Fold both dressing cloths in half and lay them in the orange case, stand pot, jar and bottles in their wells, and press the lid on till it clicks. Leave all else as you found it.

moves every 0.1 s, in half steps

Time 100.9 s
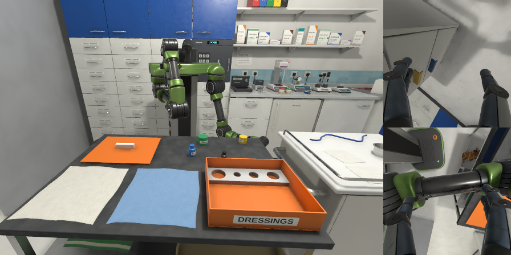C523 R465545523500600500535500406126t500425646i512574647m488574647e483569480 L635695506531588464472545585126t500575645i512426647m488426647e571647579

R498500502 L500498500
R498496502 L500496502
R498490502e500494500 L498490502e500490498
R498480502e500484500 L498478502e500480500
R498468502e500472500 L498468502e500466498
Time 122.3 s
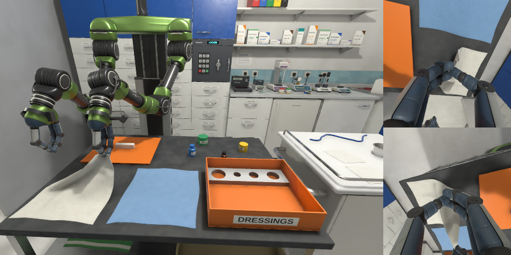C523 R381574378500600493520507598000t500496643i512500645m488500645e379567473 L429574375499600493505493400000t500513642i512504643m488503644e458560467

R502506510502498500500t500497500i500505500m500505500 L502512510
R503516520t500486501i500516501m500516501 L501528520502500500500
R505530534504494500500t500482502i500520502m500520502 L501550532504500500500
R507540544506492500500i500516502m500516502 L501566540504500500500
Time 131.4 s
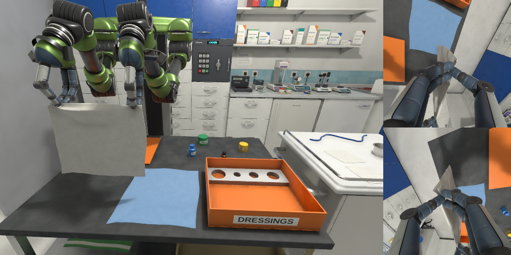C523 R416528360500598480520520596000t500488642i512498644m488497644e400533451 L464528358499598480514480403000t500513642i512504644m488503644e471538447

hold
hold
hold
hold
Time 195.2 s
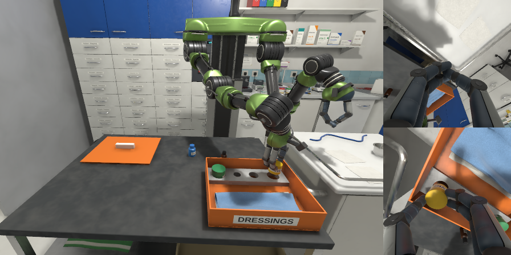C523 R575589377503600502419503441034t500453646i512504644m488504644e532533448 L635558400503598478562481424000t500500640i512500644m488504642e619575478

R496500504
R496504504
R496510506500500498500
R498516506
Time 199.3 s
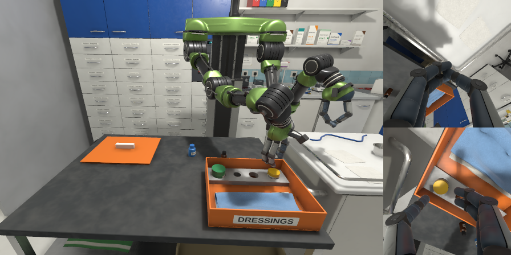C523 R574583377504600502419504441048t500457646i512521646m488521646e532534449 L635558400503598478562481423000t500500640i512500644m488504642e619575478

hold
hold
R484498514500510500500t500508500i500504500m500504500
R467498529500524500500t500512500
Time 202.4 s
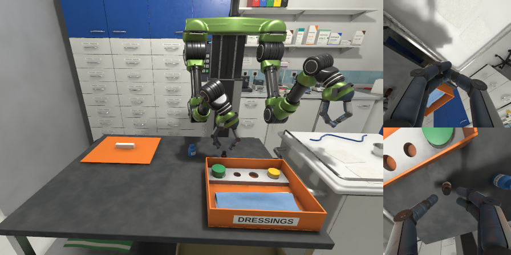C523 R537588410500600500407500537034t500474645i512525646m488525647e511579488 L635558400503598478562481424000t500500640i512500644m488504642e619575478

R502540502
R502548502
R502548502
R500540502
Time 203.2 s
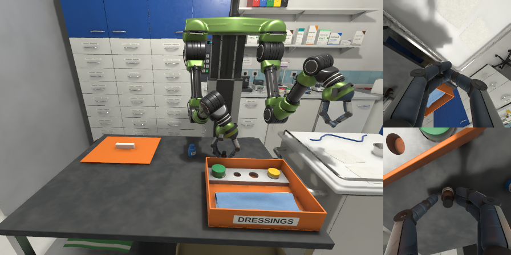C523 R538598409500600500407500537034t500474645i512525646m488525647e511581493 L635558400503598478562481424000t500500640i512500644m488504642e619575478

hold
Rt500504500i500497500m500495500
Ri500496500
Rt500504500m500494500
Rt500504500i500496500m500494499
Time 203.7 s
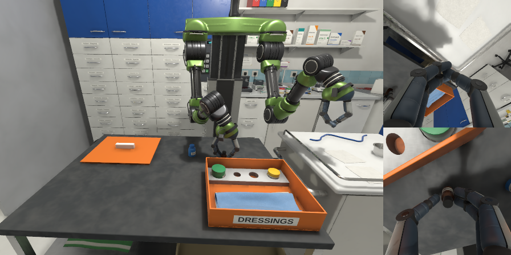C523 R538598409500600500407500537026t500478645i512521646m488520647e511581493 L635558400503598478562481424000t500500640i512500644m488504642e619575478

Rt500504500i500496500m500494499
Rt500504500i500496500m500495500
Rt500504500i500496500m500496500
Rt500499500i500496500m500501500
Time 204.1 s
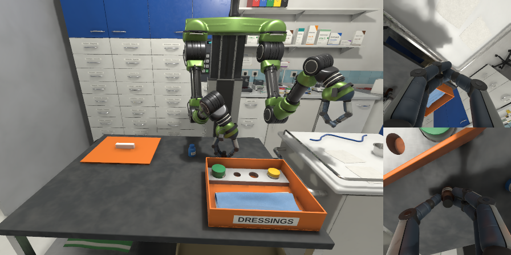C523 R538598409500600500407500537019t500481646i512517646m488516647e511581493 L635558400503598478562481424000t500500640i512500644m488504642e619575478

Rt500501500i500501500m500499500
Rt500506498i500498499m500495498
Rt500510496i500495498m500492497
Ri500493498
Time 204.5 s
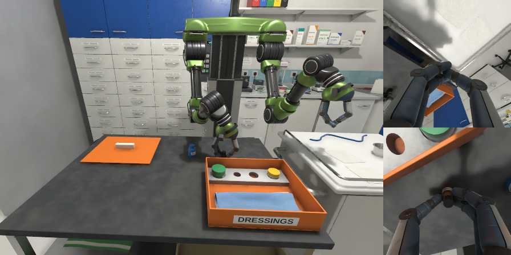C523 R538598409500600500407500537017t500483645i512517646m488515646e511581493 L635558400503598478562481423000t500500640i512500644m488504642e619575478

Rt500508497
Ri500493498m500492498
hold
hold
R498490502
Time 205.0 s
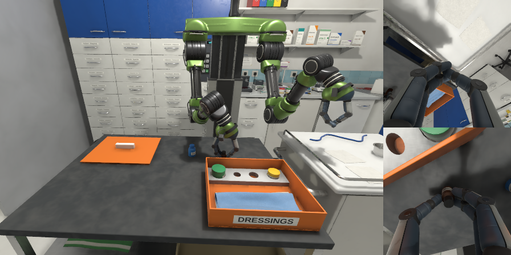C523 R538598410500600500407500537016t500483644i512517646m488515647e511581493 L635558400503598478562481424000t500500640i512500644m488504642e619575478

R498478502m500492497
R498456502t500508498i500493498
R500440502
R500426500t500509497
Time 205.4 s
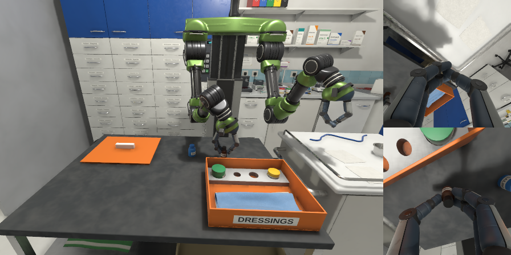C523 R537591409500600499407500537016t500483645i512517646m488515647e511580491 L635558400503598478562481424000t500500640i512500644m488504642e619575478

R502422494498496500500
R505426478498486500500i500492497m500492497
R511436456498474500500t500510497m500491497
R520454425498458502500
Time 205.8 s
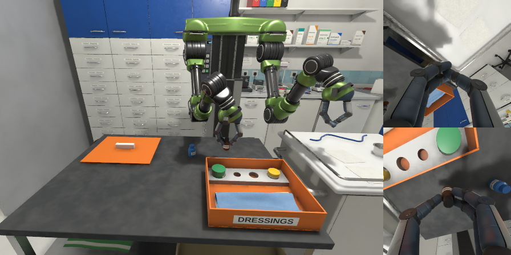C523 R539579405500600498404500528016t500483645i512517646m488515647e512575482 L635558400503598478562481424000t500500640i512500644m488504642e619575478

R525472403498444502500
R529490395500438502500
R527502403500442502500t500510496
R520516425500454502500t500511496i500491497m500490496
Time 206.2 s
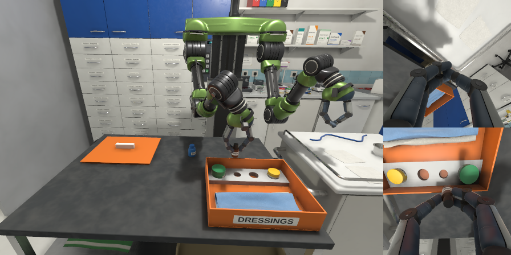C523 R544578387498600499400498494016t500483645i512517646m488515647e515562465 L635558400503598478562481424000t500500640i512500644m488504642e619575478

R515526448498468500500
R507538470500480500500
R504544486
R500542496
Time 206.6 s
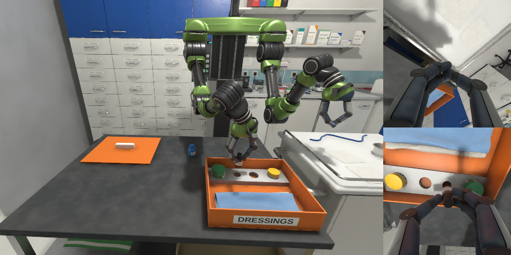C523 R545585381498600499402498482016t500483645i512517646m488515646e516556460 L635558400503598478562481424000t500500640i512500644m488504642e619575478

R500536500502500500500
hold
R500510502
hold
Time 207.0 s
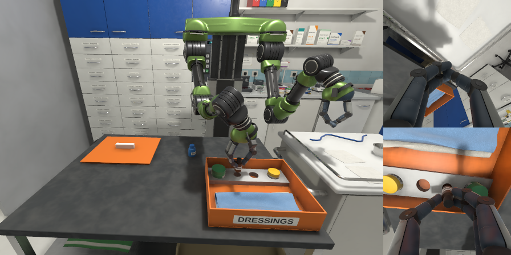C523 R545589381498600500402498483016t500483645i512517646m488515646e516557460 L635558400503598478562481423000t500500640i512500644m488504642e619575478

hold
R498498504
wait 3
R500500502
R500506502500500502500
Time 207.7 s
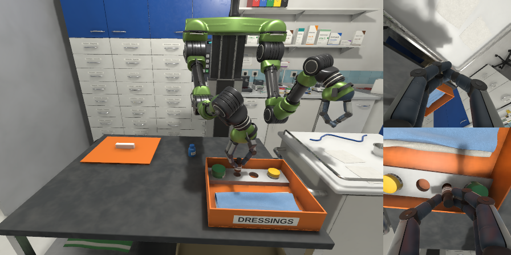C523 R545589381498600500402498483016t500483645i512517646m488515646e516557461 L635558400503598478562481424000t500500640i512500644m488504642e619575478

R500512504
R500518504
R500522504
R500524502
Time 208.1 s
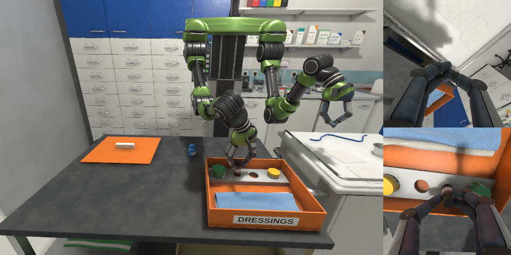C523 R545592382497600500402497483016t500483645i512517646m488515646e517558461 L635558400503598478562481424000t500500640i512500644m488504642e619575478

R498526502
R498526502
R498520502
R500514502
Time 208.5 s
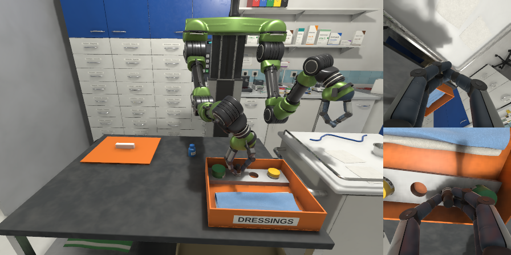C523 R545596381497600500402497483016t500483645i512517646m488515646e516559462 L635558400503598478562481423000t500500640i512500644m488504642e619575478

hold
hold
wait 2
Rt500505498i500495498m500495498
Rt500501500i500499500m500499500
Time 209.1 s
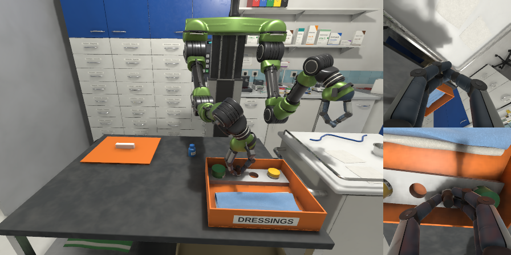C523 R545597381497600500402497483016t500483645i512517646m488515646e516559462 L635558400503598478562481423000t500500640i512500644m488504642e619575478

Rt500499500i500502500m500501500
Rt500498500i500503500m500503500
Rt500497500i500504500m500504500
Rt500497500
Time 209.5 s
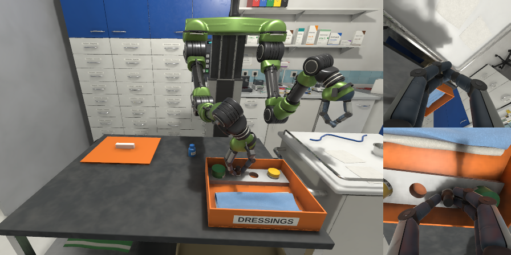C523 R545597381497600500402497483022t500480645i512520646m488518647e516559462 L635558400503598478562481424000t500500640i512500644m488504642e619575478

Rt500498500i500501500
Rm500503500
Rt500499500
Ri500501500
R498494502
R498488502
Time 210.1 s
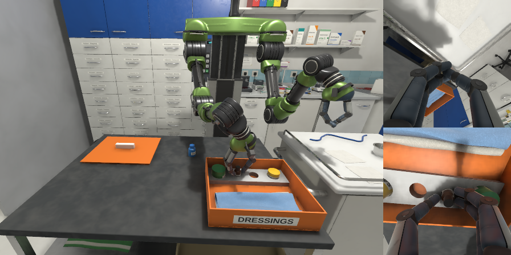C523 R545597381497600500402497483027t500477645i512522646m488522647e516559462 L635558400503598478562481424000t500500640i512500644m488504642e619575478

R498478502
R500466504
R500452502
R500440502
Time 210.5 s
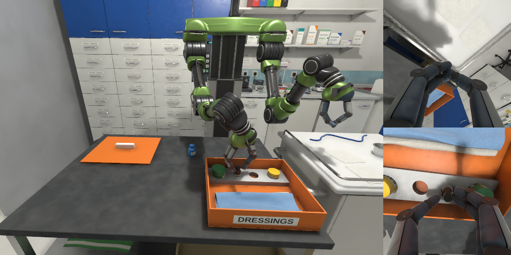C523 R545592381497600500402497483027t500477645i512522646m488522647e517558461 L635558400503598478562481423000t500500640i512500644m488504642e619575478

R500440502
R500448502
R498466504
R498482502
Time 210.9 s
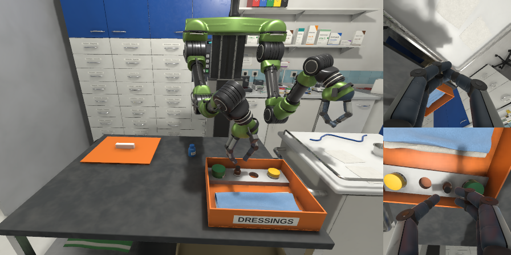C523 R545584381497600500402497483027t500477645i512522646m488522647e517556460 L635558400503598478562481424000t500500640i512500644m488504642e619575478

R498492502
hold
hold
R486498516500508500500t500496500i500504500m500504500
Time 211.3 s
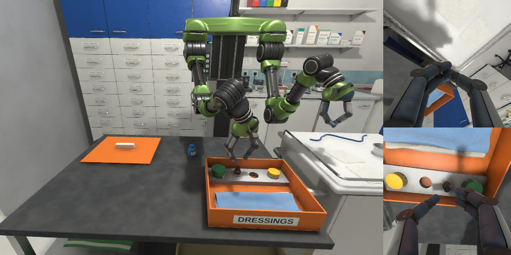C523 R545583381497600500402497483028t500477645i512522646m488522647e517555459 L635558400503598478562481424000t500500640i512500644m488504642e619575478

R471498531500520500500t500492500i500507500m500508500
R442498558500538498500m500507500
R418498580498552498500i500504500
R399500599498564498500
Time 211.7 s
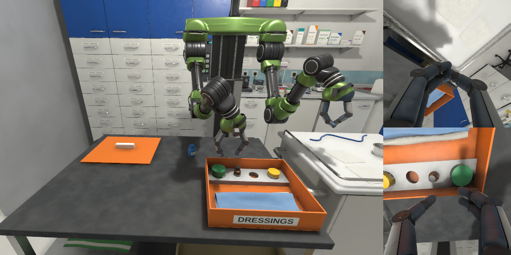C523 R535582391498600500400498506042t500470645i512529647m488529647e512564467 L635558400503598478562481423000t500500640i512500644m488504642e619575478

R391500607500572500500
R389500609500574498500
R389500609500576498500
R393500607500572498500
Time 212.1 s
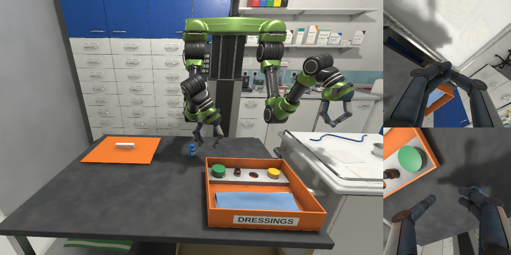C523 R516583409500600499412500547043t500470645i512529647m488529647e505577485 L635558400503598478562481423000t500500640i512500644m488504642e619575478

R401502601502568500500
R420510580502554500500
R444516556502538500500
R469518531
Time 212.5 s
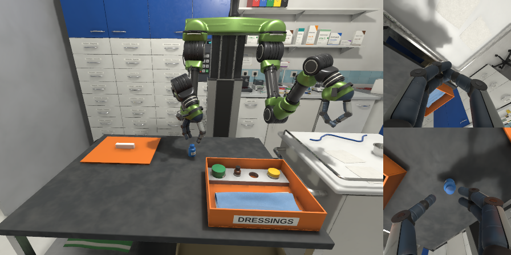C523 R503584422501600500430501572043t500470645i512529647m488529647e501583499 L635558400503598478562481424000t500500640i512500644m488504642e619575478

R486514514500510502500
R496510504
hold
R500500502
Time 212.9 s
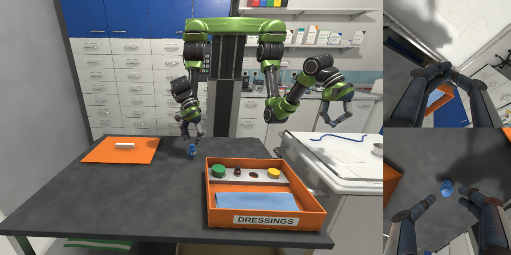C523 R502586423500600500432500573043t500470645i512529647m488529647e501584502 L635558400503598478562481424000t500500640i512500644m488504642e619575478

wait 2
R502506502
R502516502500498500500
R504530500
R504540500
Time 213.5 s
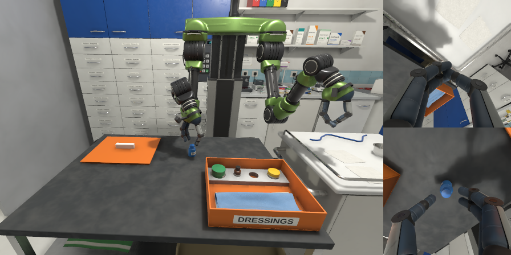C523 R502588422500600500432500573043t500470645i512529647m488529647e501585503 L635558400503598478562481423000t500500640i512500644m488504642e619575478

R504548500
R502548502
R500540502
R500528502
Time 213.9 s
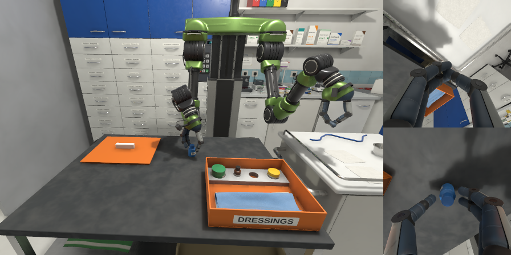C523 R503596422500600500431500573043t500470645i512529647m488529647e502586508 L635558400503598478562481423000t500500640i512500644m488504642e619575478

hold
R500506502
hold
hold
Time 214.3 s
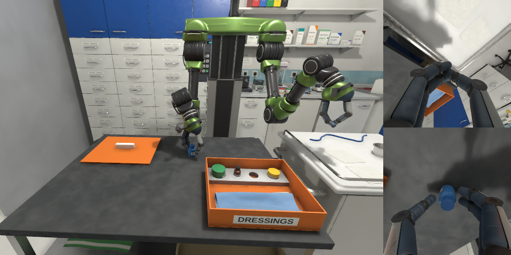C523 R503599422500600500431500573043t500470645i512529647m488529647e502586509 L635558400503598478562481424000t500500640i512500644m488504642e619575478

hold
Rt500504500i500496500m500495500
Rt500505500i500495500
Rt500505500i500495500m500494500
R500498502t500505500i500495500m500494500
